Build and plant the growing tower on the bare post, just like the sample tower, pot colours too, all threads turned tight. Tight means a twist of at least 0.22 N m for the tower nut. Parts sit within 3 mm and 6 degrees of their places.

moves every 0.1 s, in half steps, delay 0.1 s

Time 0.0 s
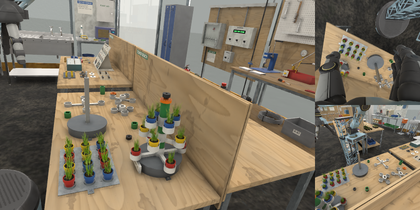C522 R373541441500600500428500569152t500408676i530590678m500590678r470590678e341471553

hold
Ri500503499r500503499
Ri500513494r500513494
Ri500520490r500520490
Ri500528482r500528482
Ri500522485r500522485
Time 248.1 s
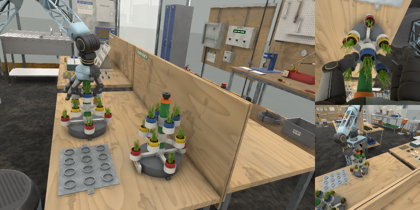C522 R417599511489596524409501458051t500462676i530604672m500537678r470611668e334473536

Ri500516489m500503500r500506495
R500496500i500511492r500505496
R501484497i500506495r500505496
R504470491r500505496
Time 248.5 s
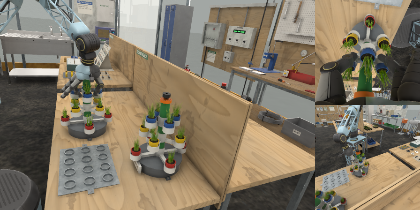C522 R417597511489596524409501458059t500458676i530623659m500541678r470619662e333473536

R510462477i500502498r500505495
R513464460r500504496
R507462440498500501500r500504496
R493458422497500499500t500498500m500501500
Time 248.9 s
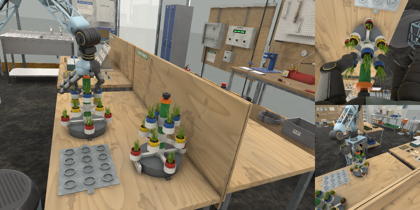C522 R419591505489596524409501458059t500458676i530624657m500541678r470620661e333472533

R473454410494500497500t500495500m500505500
R456454403491500496500t500492500m500508500
R447454403489500497500t500489500m500511500
R447458408492500497500t500488500m500511500r500505496e459472474
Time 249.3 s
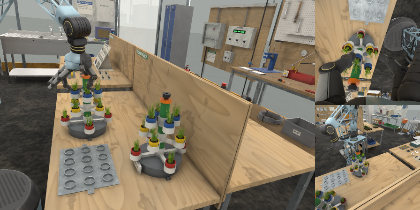C522 R411580483492598519409501458073t500451676i530624657m500547678r470621660e326466525

R451464419495500498500
R460470435496500500500
R471478454r500501499
R482486471
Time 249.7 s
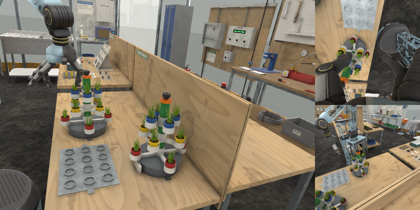C522 R403574470493598516409501458088t500443676i530625657m500555678r470625656e321462520

R493494486
R497498495
R499500498
hold
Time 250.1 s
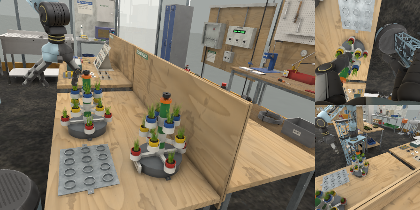C522 R402572467493598516409500458089t500443676i530625657m500555678r470625656e320461519

hold
hold
hold
hold
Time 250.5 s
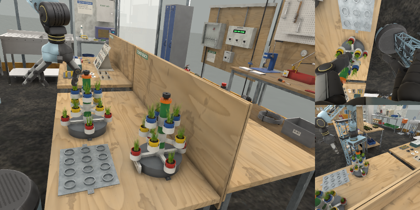C522 R402572467493598516409500458089t500443676i530625657m500555678r470625656e320461519

hold
hold
hold
hold
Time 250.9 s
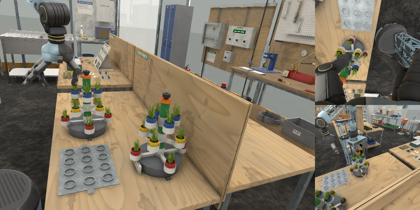C522 R402572467493598516409500458089t500443676i530625657m500555678r470625656e320461519

done
